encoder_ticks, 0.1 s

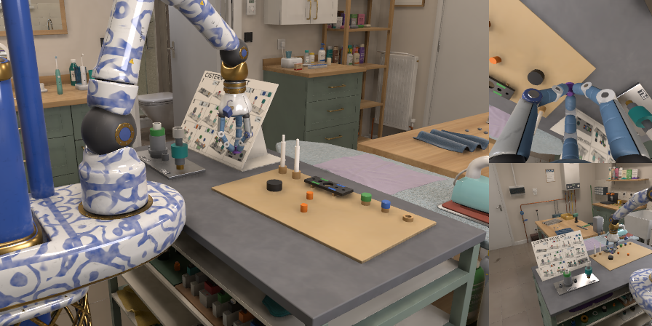R joints -16 13 -4 118 1 48 -92, 435 85 138, 2 -1 -100, -24 97 -1, 10, tips 0 -12 146, 11 6 147, -12 7 147. Torso joints 585. Base. Camera -250 -947 503, 54 78 -32, 82 -57 0
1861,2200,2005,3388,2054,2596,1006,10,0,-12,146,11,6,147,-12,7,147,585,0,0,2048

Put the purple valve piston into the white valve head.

1786,2195,2039,3362,2050,2627,1057,0,0,-4,143,-1,-1,140,0,0,140,585,0,0,2048
